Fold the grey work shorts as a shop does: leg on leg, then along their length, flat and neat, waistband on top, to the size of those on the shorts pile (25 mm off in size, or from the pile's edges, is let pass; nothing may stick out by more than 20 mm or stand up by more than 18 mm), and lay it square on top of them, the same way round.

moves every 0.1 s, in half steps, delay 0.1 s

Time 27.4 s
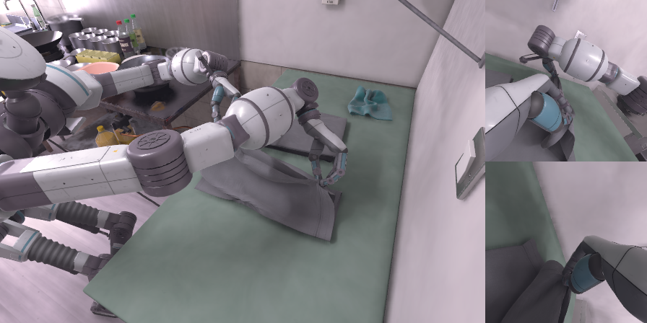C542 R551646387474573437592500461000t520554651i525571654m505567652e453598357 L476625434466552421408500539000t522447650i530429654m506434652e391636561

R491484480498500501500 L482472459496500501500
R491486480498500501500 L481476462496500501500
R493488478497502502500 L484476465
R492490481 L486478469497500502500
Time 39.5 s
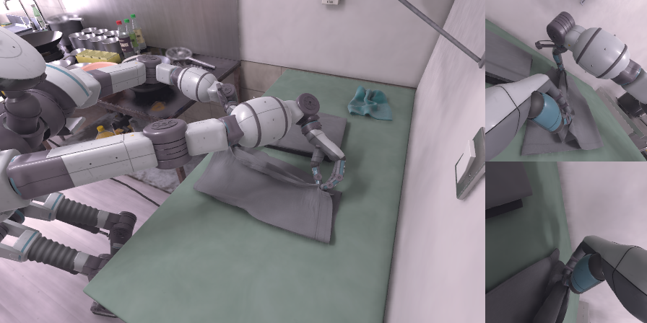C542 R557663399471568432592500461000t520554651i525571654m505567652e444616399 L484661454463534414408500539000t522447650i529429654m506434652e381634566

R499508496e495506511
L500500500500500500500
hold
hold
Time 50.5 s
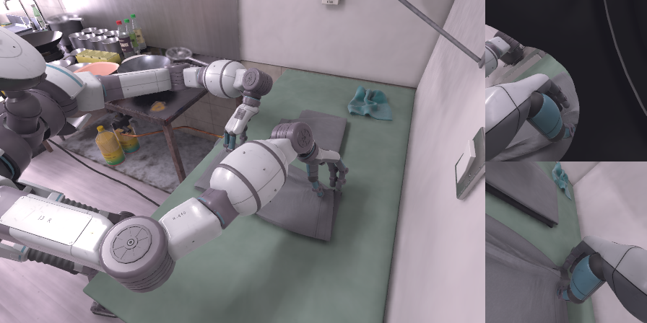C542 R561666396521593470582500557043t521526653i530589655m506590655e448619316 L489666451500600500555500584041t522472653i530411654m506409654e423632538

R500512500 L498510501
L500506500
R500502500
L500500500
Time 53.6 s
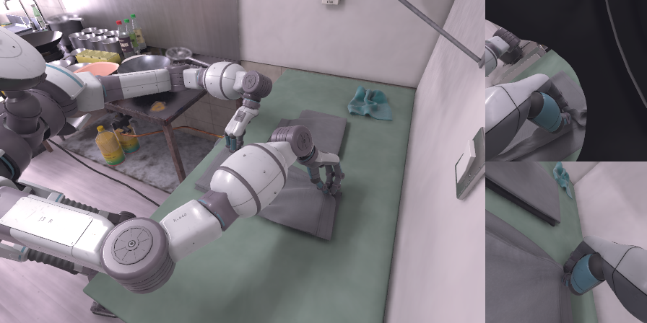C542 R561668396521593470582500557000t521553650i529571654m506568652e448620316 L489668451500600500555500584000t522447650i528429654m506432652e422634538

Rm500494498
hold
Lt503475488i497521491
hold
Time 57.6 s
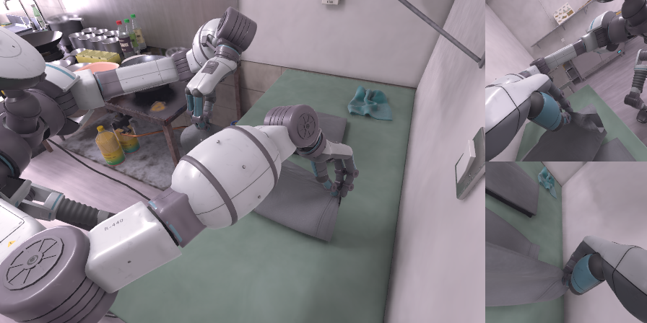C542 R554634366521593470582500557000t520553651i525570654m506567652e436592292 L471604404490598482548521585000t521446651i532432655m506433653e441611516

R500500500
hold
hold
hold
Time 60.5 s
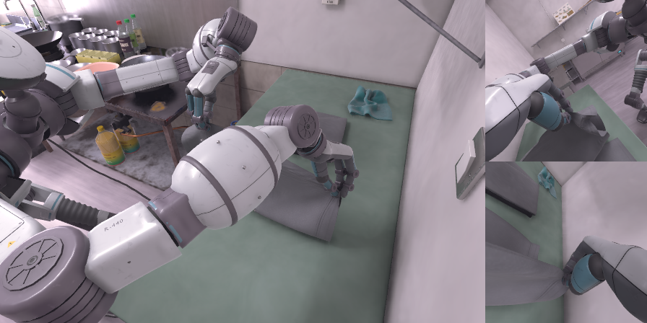C542 R554634366521593470582500557000t520553651i525570654m506567652e436592292 L471605404490598482548521585000t521446651i532432655m506433653e441611516

hold
R497500499 L496496498500498500500
R494498499 L495494496
R492496498 L494490495500498500500
R491494497 L494490492500496500500
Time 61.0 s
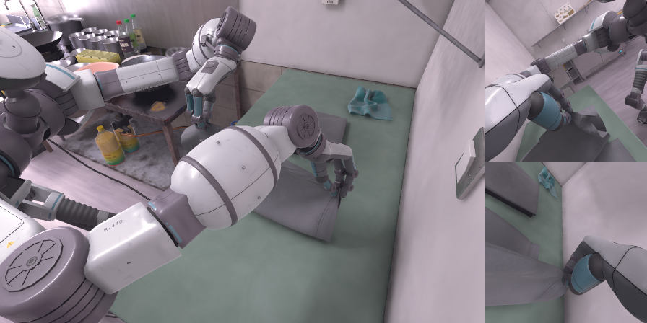C542 R554634366521593470582500557000t520553651i525570654m506567652e436592292 L471604404490598482548521586000t521446651i532432655m506433653e441611516

R491496497 L493488490
R489496498 L492490491
R490498500 L493490493500498500500
R493498500 L495494496
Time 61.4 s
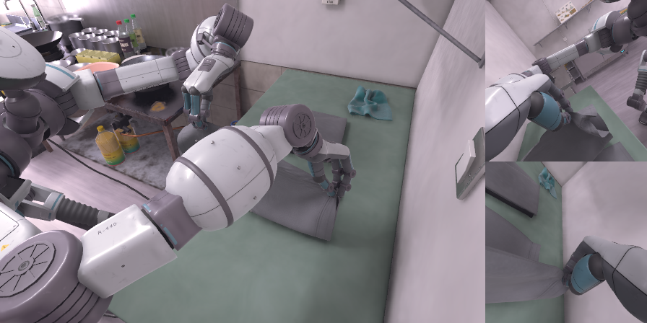C542 R552633365521593470582500557000t520553651i525570654m506567652e435591290 L469602402490598482546521586000t521446651i532432655m506433653e442610515

R497502502 L497502499497498499500
R501506504 L499514503
R503510508 L503522505e493512512
R504510509 L505526507497500502500e493514512
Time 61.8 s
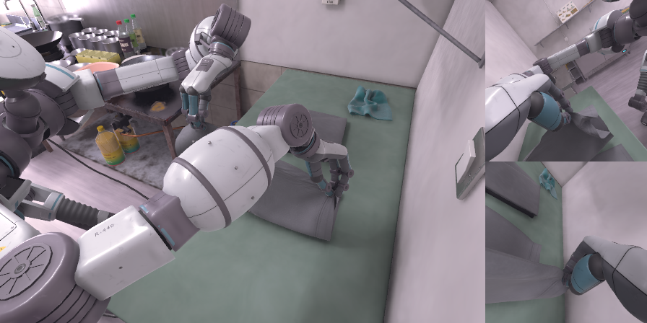C542 R551634365521593470582500557000t520553651i525570654m506567652e435591290 L469603402490598481545521587000t521446651i532432655m506433653e441611516

R504512509 L503528508
R503512512 L502530511497500502500
R505512514 L505528514497500502500
R506512513 L507528517495500503500
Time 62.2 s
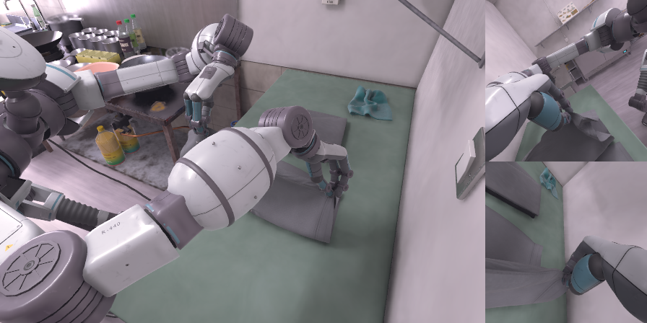C542 R552636368521593470582500557000t520553651i525570654m506567652e436592291 L469609403489597479545524586000t521446651i532432655m506433653e439616519

R506514513 L510528522494500502500
R507516514 L512530525494500502500
R507516517 L515530529495500503500e482520524
R508516519 L515530533495500503500
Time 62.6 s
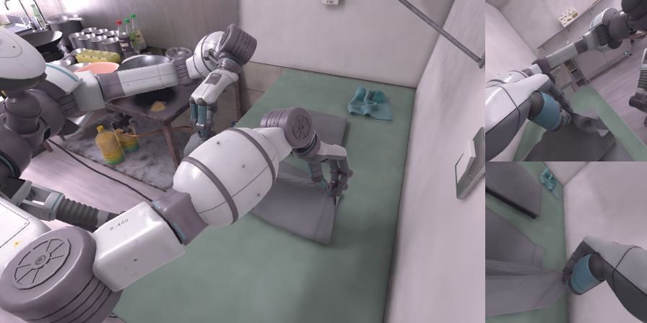C542 R553638370521593470582500557000t520553651i525570654m506567652e437593293 L471614407488596475544527585000t521446651i532432655m506433653e437620522

R507516522 L516530538495500503500
R509516520 L518532541495500503500
R509516520 L520534540495500503500
R509516520 L519536538494500502500
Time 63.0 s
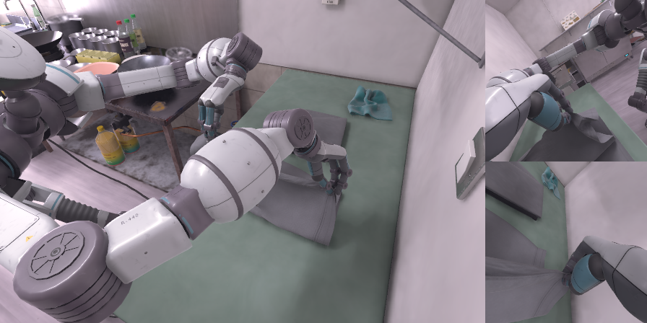C542 R555642374521593470582500557000t520553651i525570654m506567652e439595297 L474620414485595472543532584000t521446651i532432654m506433653e433625527

R509518520 L516538538493500505500
R509518520 L517538539493500505500e479522522
R510520522498500501500 L519540538493500505500e479518522
R509520523 L519540538495500503500e479520519
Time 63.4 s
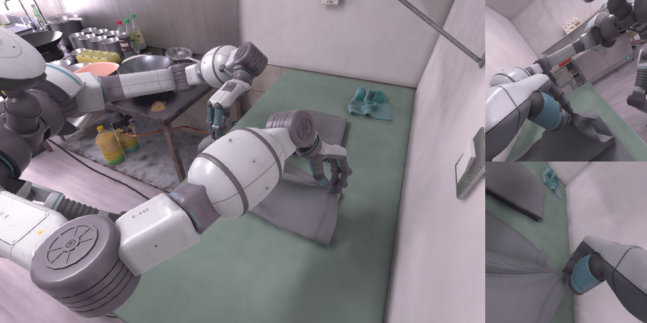C542 R557646379521593470582500557000t520553651i525570654m506567652e442597302 L478629423483593467543538582000t521446651i532432654m506433653e428631532

R510520522498502501500 L516542538495500503500
R509520520498502501500 L515540536494500502500
R509520520 L515542536494500502500
R508520519497500502500 L518540536495500503500
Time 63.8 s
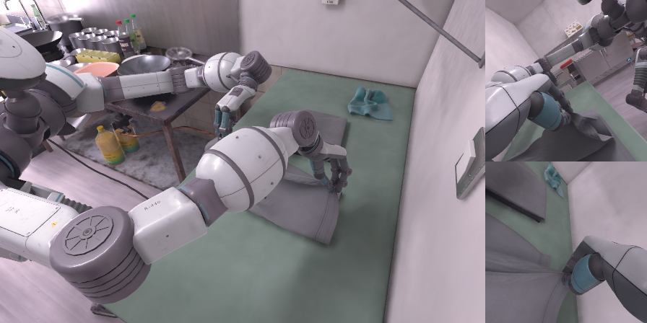C542 R558650383519593468583502556000t520553651i525570654m506567652e444598307 L481637430481591462542542581000t521446651i532432654m506433653e424636534

R509520520 L518538536493500505500
R509522520499502503500 L518538536493500505500
R510522518499502503500 L515538536495500503500e487514509
R508520519 L515536533497500502500e488510508
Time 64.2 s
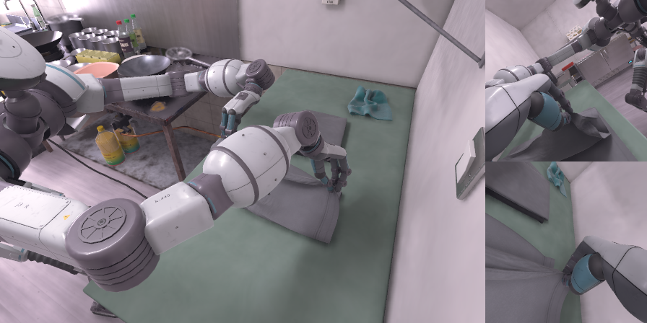C542 R560654387517593467583504555000t520553650i525570654m506567652e447600312 L485645438478588458540547578000t521446651i532432654m506433653e421641536

R507518517498500501500 L515534533497500502500e490510507
R507518517498502501500 L514534531495500503500e491514504
R507516517497502502500 L513534530e492514503
R507516514 L515532529496500501500e494512502
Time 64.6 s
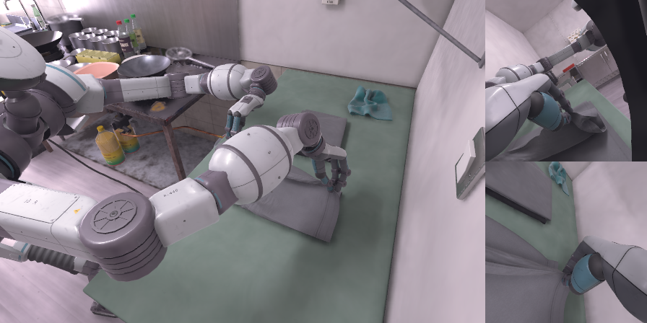C542 R561658390516593466583505555000t520553650i525570654m506567652e448601316 L487651444477587456540550577000t521446651i532433654m506433653e420643537

R507514514499500503500 L514528527496500501500e494510502
R506514513499500503500 L512526525497500502500e496508501
R505514511 L509524523497500502500
R503514512498500501500 L510524522
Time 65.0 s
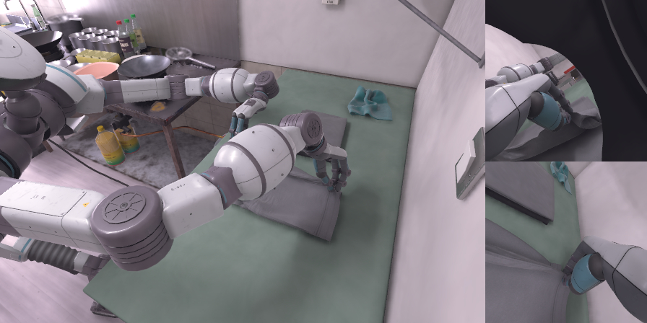C542 R563661394514592465584508554000t520553650i525570654m506567652e450603321 L490658450476585453539553575000t521446651i532433654m506433653e419645537

R505512511498502501500 L509522520498500501500
R505510511 L508518519498500501500
R503510508498500501500 L506516515498500501500
R502508506498500501500 L506514513498500501500
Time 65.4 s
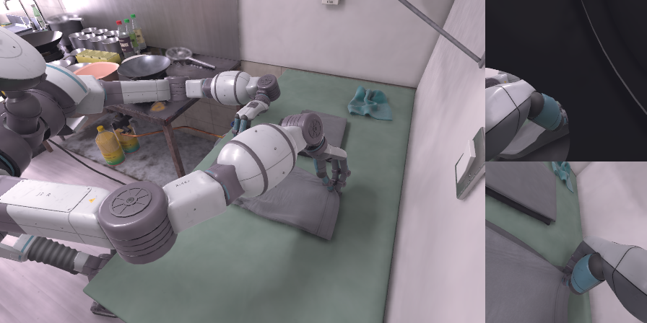C542 R564663395513592464584509553000t520553650i525570654m506567652e450604324 L492662453475584451538555574000t521446651i532433654m506433653e418647537

R502504503
L501504502
L500500500
hold
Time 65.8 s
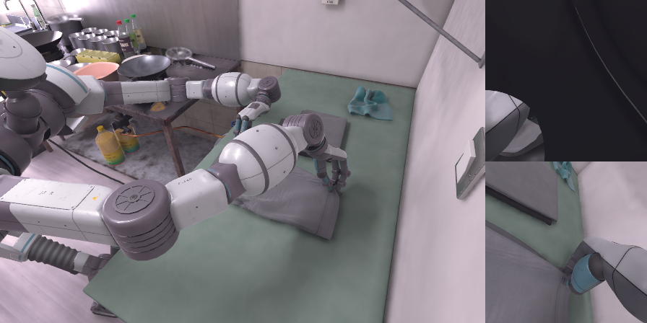C542 R564665396513592463584510553000t520553650i525570654m506567652e451604326 L493664455474583451538556574000t521446651i532433654m506433653e418648536

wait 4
R499502503 L499504503
R500506507499500503500 L498508508
R500512510 L500514514502500499500
R501514512499502503500 L501518519
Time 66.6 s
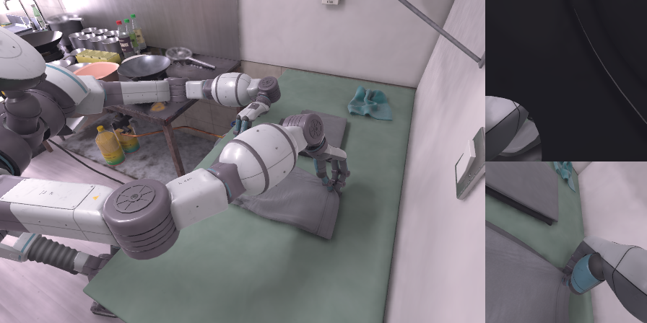C542 R564666397512592463584511553000t520553650i525570654m506567652e451605327 L492665457475583451538555574000t521446651i532433654m506433653e418648537

R501514512498502501500 L501518519502500499500
R501512512498502501500 L500518517503500498500
R501512512498500501500 L500514514
R500510507498500501500 L499512513e496494505
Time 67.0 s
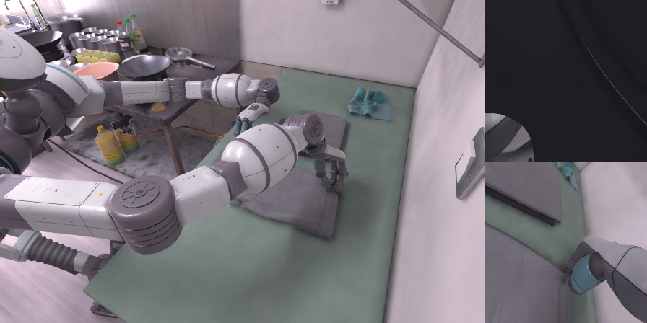C542 R564668399511592462584512552000t520553650i525570654m506567652e452606330 L493669460476585452539553575000t521446651i532433654m506433653e417648538

R501506504
hold
hold
hold
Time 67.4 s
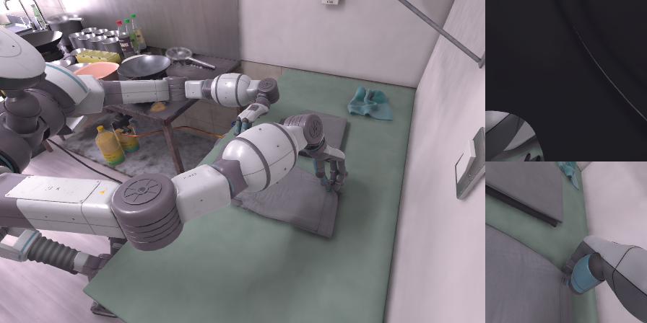C542 R564669400510592462584512552000t520553650i525570654m506567652e452606331 L492670461476585452539553575000t521446651i532433654m506433653e416648538

hold
L501498502i496522490
R499498503t505519492i504481493m500496498 Lt503479491i497517493m501507497
Rt503502499i504493498m500502501 L501496504t501498499i496504498m500499500
R502496503t501492502i503501500m500505502 L501496504t498506502i493498500m500496502
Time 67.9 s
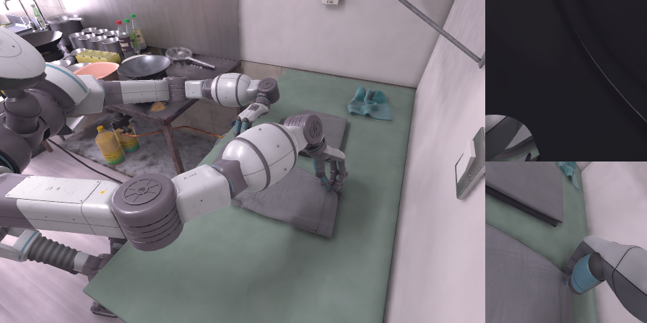C542 R564669400510592462584512552000t520553651i526570654m506567652e452606331 L493669461476585453539553575000t523446651i538434654m506434653e416648538

R502498503t500487502i501506500m500509502 L502496506t500512502i497494500m500493501
R501498504t500490503i500504500m500505502 L502496503t501510502i497497500m500497501
R499498503t500491502i500506501m500505501 L502496503t501510501i498494500m500495500
R502496503t500497500i500502500m500501500 L503496505502500499500t500502500i499498500m500499500
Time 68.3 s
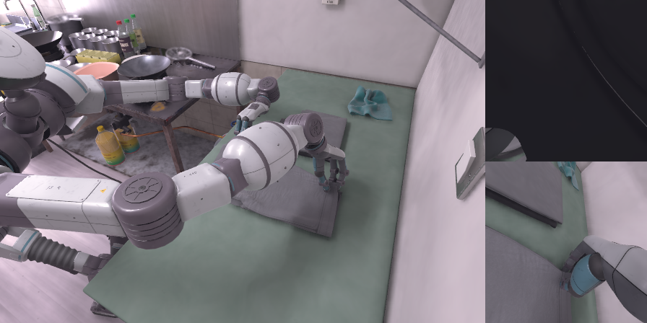C542 R565668401510592462584512552012t521542653i530574654m506575654e452606332 L493669462476585453539553575006t521455653i530429654m506428654e416647538

R505492511503502501500t500496500i500505500m500505500 L505494511504500499500t500503500i501496500m500496500
R509488520506504498500t500501500i500500499m500500499 L507492517508500497500t500500499i501499500m500498500
R511482524507506495500t500498500i500503500m500503500 L510490525511500495500t500504500i500495500m500495500
R510478522508508494500i500501500 L509488528514500493500t500501500i500499500m500499500
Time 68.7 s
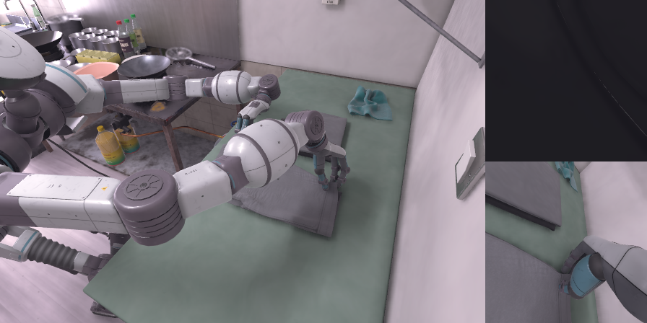C542 R566667404510593464585511551019t521538654i530578654m506578654e452605335 L494667465477587456540550577014t521459653i530425654m506425654e417645539

R506474515509510496500t500495499i500505500m500505500 L505482521516500492500t500504500i500495500m500496500
R502470506511514498500t500499500i500501500m500501500 L502478513516498492500t500502500i500498500m500498500
R497466499511516498500t500496500i500504500m500504500 L499476506518498490500t500505500i500495500m500495500
R495464496512518499500t500498500i500502500m500502500 L496474501519496489500t500502500i500499500m500498500
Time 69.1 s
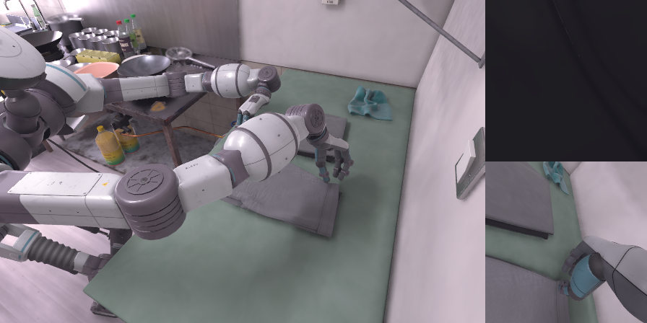C542 R567661407509595469590505544025t521535653i530581654m506581654e452603335 L495664469482592465541539582021t521463653i530421654m506421654e417640541

R491466494512518499500t500494500i500505500m500505500 L491472497520496491500t500505500i500496500m500496500e494468519
R489466491510518500500t500499500i500501500m500501500 L489470498519496492500t500502500i500498500m500499500
R484466491510516500500t500496500i500504500m500504500 L491470497518496490500t500505500i500495500m500495500
R483464490510516500500t500499500i500502500m500501500 L489470495518496490500t500501500i500498500m500498500
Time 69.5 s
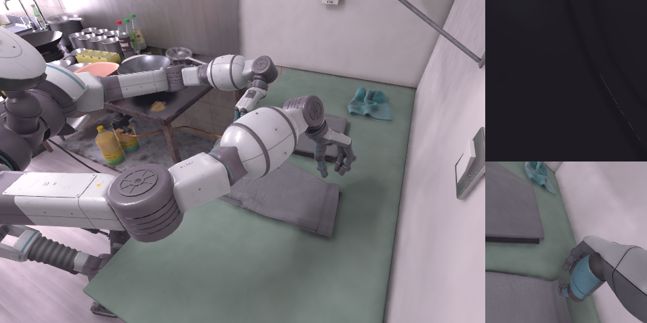C542 R565655406507597475594503534033t521531653i530584654m506585654e452601333 L494659470488597477541526587028t521467653i530418654m506417654e416635544

R481468486509516499500t500495500i500505500m500505500 L489472495516496492500t500505500i500496500m500495500
R482474481507514500500t500498500i500501500m500501500 L491474494513496494500t500502500i500499500m500499500
R483478482506510501500t500495500i500504500m500504500 L491480494511496495500t500505500i500496500m500496500
R485484486506508501500t500494500i500505500m500505500 L492484496509498496500t500507500i500493500m500494500
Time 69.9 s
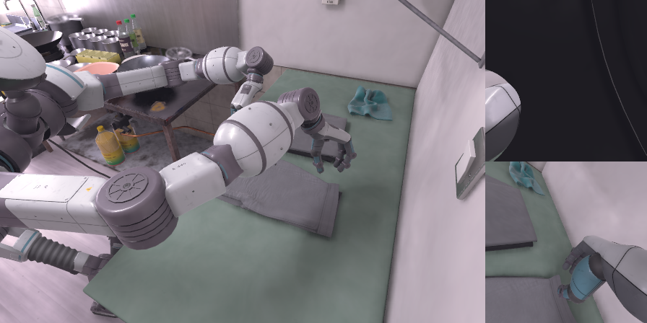C542 R561649403505598481597500524039t521528653i530588654m506588654e450598327 L492654469495599488540513591036t521470653i530414654m506413654e415631546

R492490491 L496490498m500493500
R496496498
Lm500498500
hold
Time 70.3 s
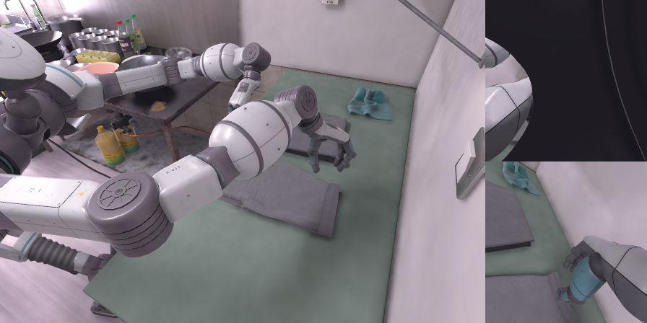C542 R559646402504598483598500521050t521523653i530593654m506593654e450597323 L491651469497600492539509591049t521477653i530407654m506407654e415630546

Lm500501500
L503500501497498502500
L506502501492498503500t501500500m501500500
L508504502488496503500t501499500i500501500m500501500
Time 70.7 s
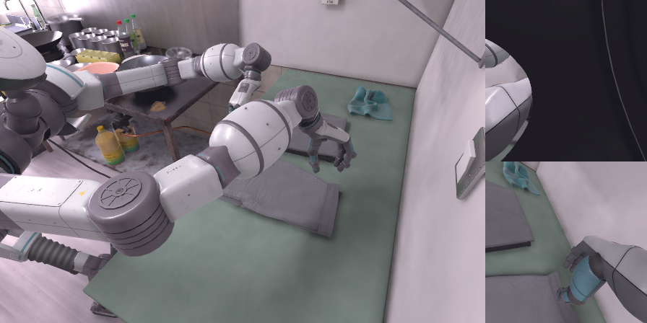C542 R559646402504598483598500521050t521523653i530593654m506593654e450597324 L492651469496600491539510592049t521477653i530407654m506407654e415630546

L508506502486496505500
L509506503485496506500t500497500i500502500
L511510502481496508500t500499500i500501500m500501500e496510501
L511514502478494507500t500498500i500502500m500501500e494514502
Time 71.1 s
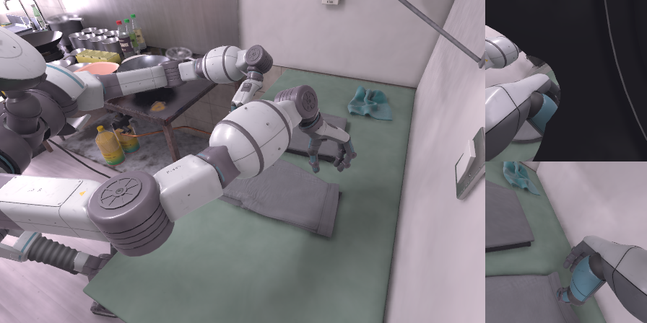C542 R559646402504598483598500521050t521523653i530593654m506593654e450597324 L494653469493598480536521591047t521476653i530408654m506408654e414633546

L511516502478492507500t500492499i500505499m500503499
L509520503477492509500t500501500i500499500m501500500
L509518503476492507500t500495500i500503500m500502500
L507522503476494507500t500502501i500499501m500500501
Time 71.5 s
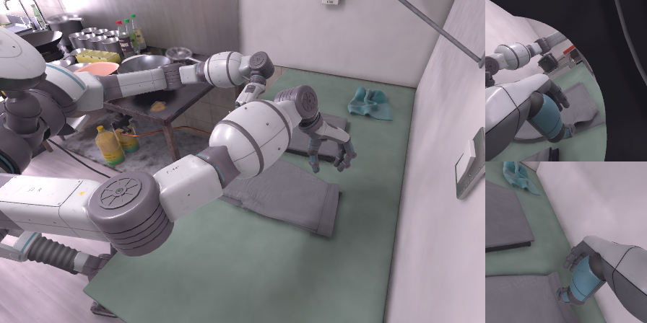C542 R559646402504598483598500521050t521523653i530593654m506593654e450597324 L496656468488593464529538588042t522472653i530411654m506410654e412638546

L504522502477494509500t500498500i500501500
L504524502477494509500t501490498i500506499m500504499
L502524503477492509500t500499500i500501500m500501500
L499524503478492507500t500497500i500502500m500502500
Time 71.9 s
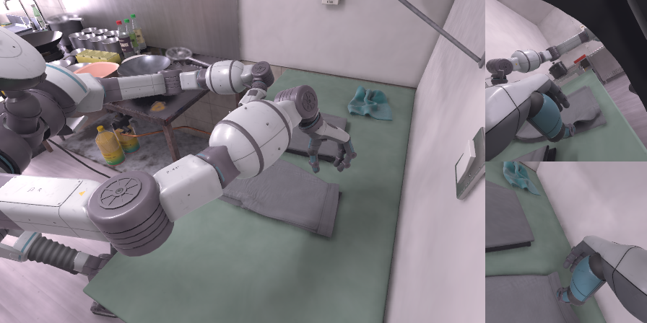C542 R559646402504598483598500521050t521523653i530593654m506593654e450597324 L496659468486586451524551582038t522470653i530412654m506410655e410643546

L498524501479492505500t499504501
L497524499482492502500m500501500e482522505
L497524499485494503500m500502500
L498520497488494503500
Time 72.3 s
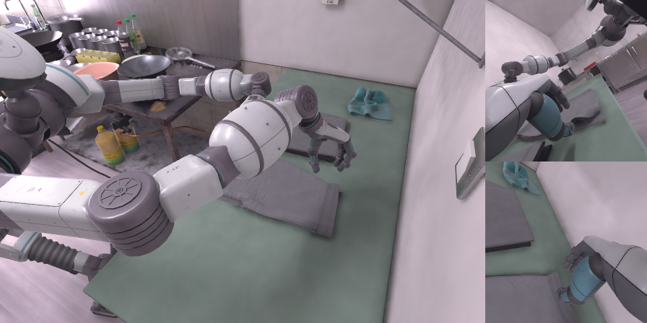C542 R559646402504598483598500521050t521523653i530593654m506593654e450596324 L496664468486576437517565574036t522470653i530414654m506412655e406650547

L498516497489496502500m500501500
L499510498494498502500
hold
hold
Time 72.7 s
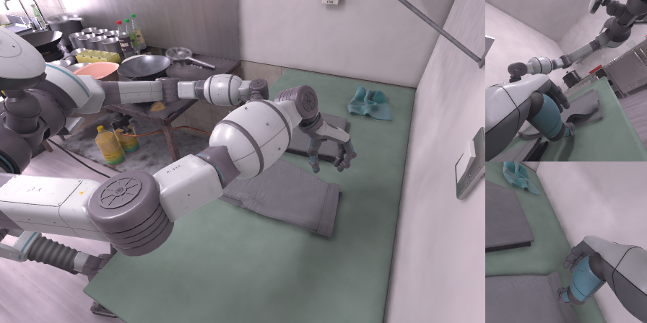C542 R559646402504598483598500521050t521523653i530593654m506593654e450596324 L496667467487572432514569571035t521470653i530414654m506414655e404652546

L499500496
L497502492
L495502489
L494500487
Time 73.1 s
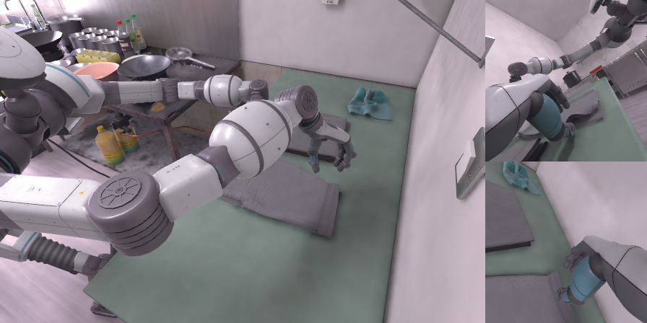C542 R559646402504598483598500521050t521523653i530593654m506593654e450596324 L496667466486572432514569571035t521470653i530414654m506414655e404653546

L494500485
L493500483
L492500481
L491500480
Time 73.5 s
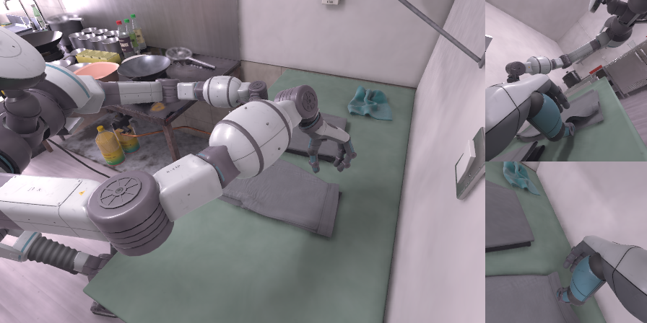C542 R559646402504598483598500521050t521523653i530593654m506593654e450596324 L494667463486572432514569571035t521470653i530414654m506414655e404653546

L490500478e498500504
L489498476e496498505
L490496478
L488494479
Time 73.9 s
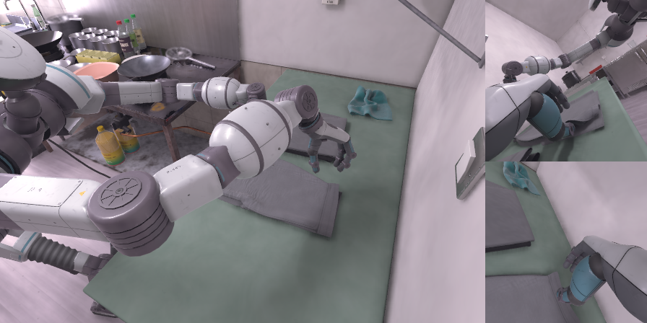C542 R559647402504598483598500521050t521523653i530593654m506593654e450597324 L492667459486572432514569571035t521470653i530414654m506414655e403654547

L485492486
L481488494
L477486499
L478486503
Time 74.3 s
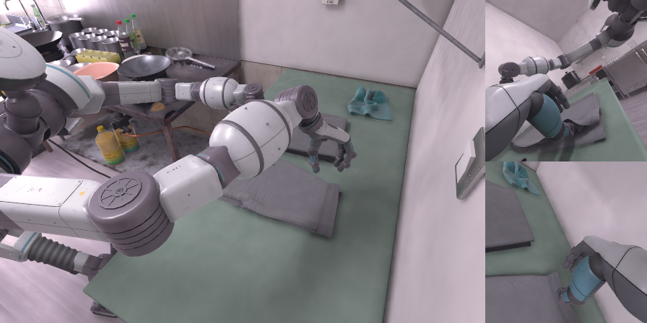C542 R559646402504598483598500521050t521523653i530593654m506593654e450597324 L489665456486572432514569571035t521470653i530414654m506414655e402654548

L480488506
L482492510
L485494510
L486494512
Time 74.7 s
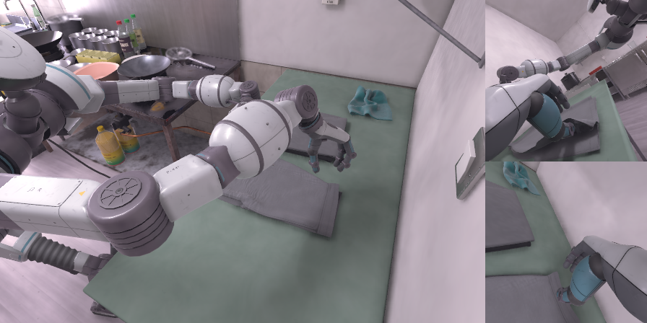C542 R559646402504598483598500521050t521523653i530593654m506593654e450597324 L485663457487572432514569571035t521470653i530414654m506414655e397652551

L486496512
L488496511e489490512
L491498511e491488511
L493498512
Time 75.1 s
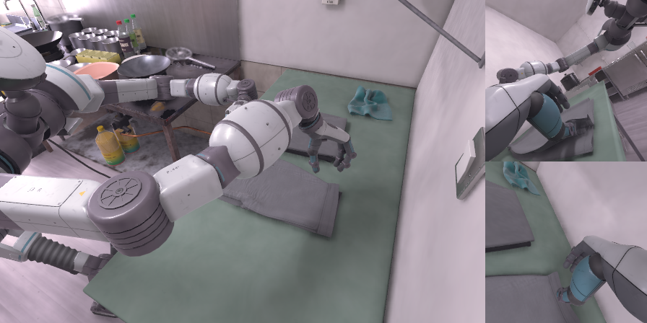C542 R559646402504598483598500521050t521523653i530593654m506593654e450597324 L482662459487572432514569571035t521470653i530414654m506414655e395651554

hold
L498500501
hold
hold
L497502499506502498500
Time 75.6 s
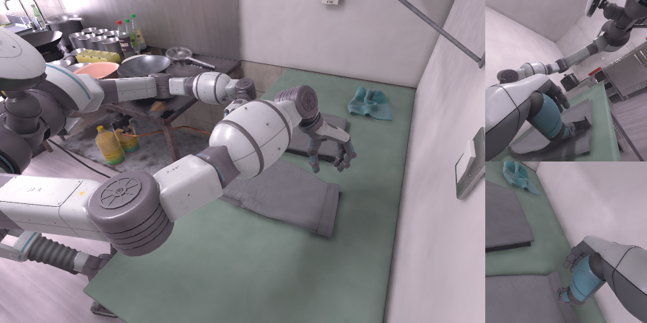C542 R559646402504598483598500521050t521523653i530593654m506593654e450597324 L482662460486572432514569571035t521470653i530414654m506414655e394650554

L496502498512502497500
L494502495517504496500
L493504493521504495500
L490504492525506495500
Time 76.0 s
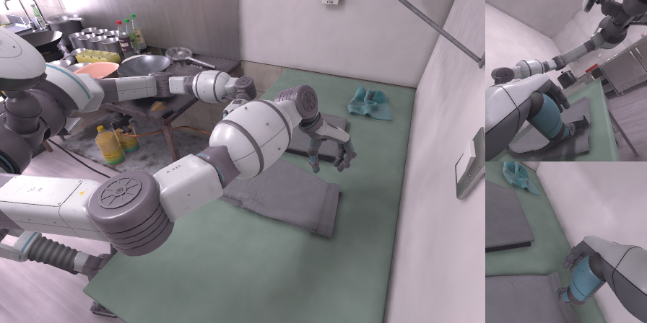C542 R559646402504598483598500521050t521523653i530593654m506593654e450597324 L481662460487577437516564575035t521470653i530414654m506414655e395649555

L490506492529506492500
L490506492529506492500
L490508492529506492500
L490510492527506494500e514474500
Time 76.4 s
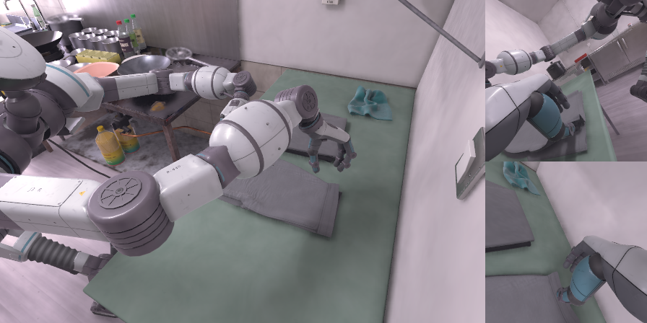C542 R559646402504598483598500521050t521523653i530593654m506593654e450597324 L479664459488589456523546586035t521470653i530414654m506414655e398643555

L490508492524506493500
L491506494520504494500
L492506496515504494500t500499500m500502500
L497504499t500499500i500499500m500501500
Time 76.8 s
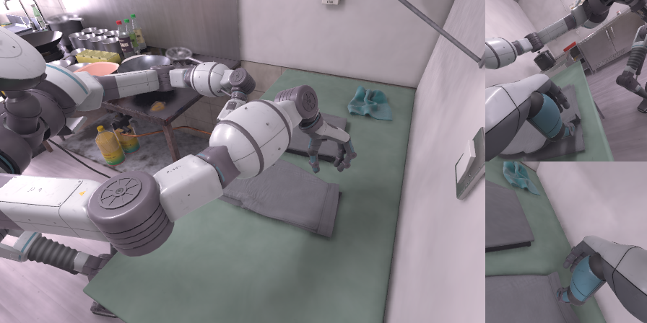C542 R559646402504598483598500521050t521523653i530593654m506593654e450597324 L477666459491595470527531591035t521470653i530414654m506414655e400640554

L501504504t500496500i500502500
L503502508t500499500i500501500m500501500
L503502508t500497500i500504500m500505500
L502502506t500496500i500504500
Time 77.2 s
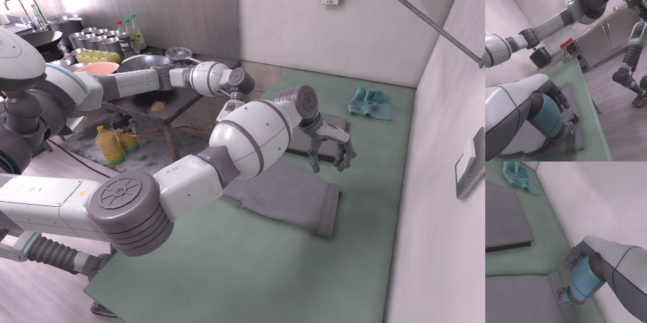C542 R559646402504598483598500521050t521523653i530593654m506593654e450597324 L477667459492596473529528592032t521468653i530415654m506415654e400640554

L502502506t500494500i500505500m500505500
L502502506t500496500i500504500m500505500
L503502508t500496500i500505500m500505500
L502502506t500497500i500507500m500505500
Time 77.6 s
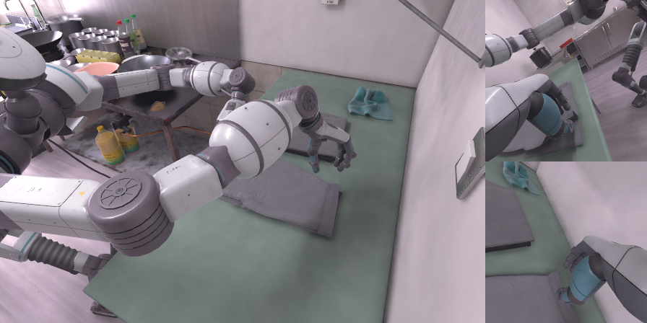C542 R559646402504598483598500521050t521523653i530593654m506593654e450597324 L477668461492596473529528592022t522463653i530420654m506421655e400640555

L502502506t500496500i500504500m500505500
L502502506t500496500i500504500m500505500
Lt500496500i500504500m500505500
Lt500496500i500504500m500505500
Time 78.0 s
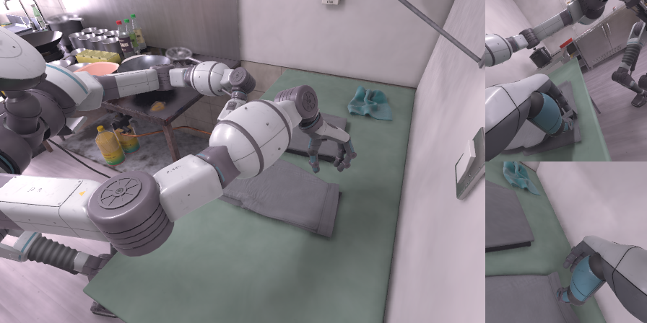C542 R559646402504598483598500521050t521523653i530593654m506593654e450597324 L478668462492596473529528592012t522459653i530425654m506427655e400640555

Lt500496500i500505500m500505500
Lt500496500i500505500m500505500
Lt499495500i500505500m500506500
Lt499495500i500505500m500506500
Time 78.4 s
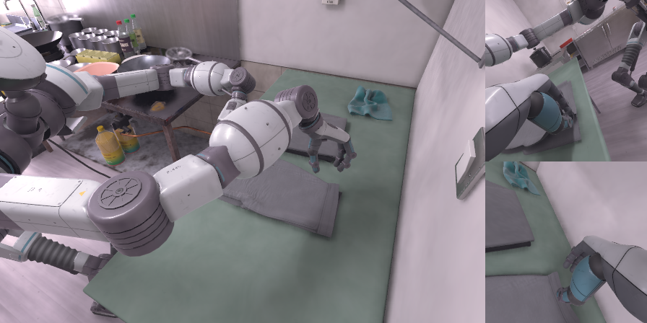C542 R559646402504598483598500521050t521523653i530593654m506593654e450597324 L478668462492596473529528592003t522455653i530430655m506433655e400640555

Lt500495500i500506500
Lt500493499i500507499
Lt500495499i500504499m500504498
Lt501489497i500507497m500506497
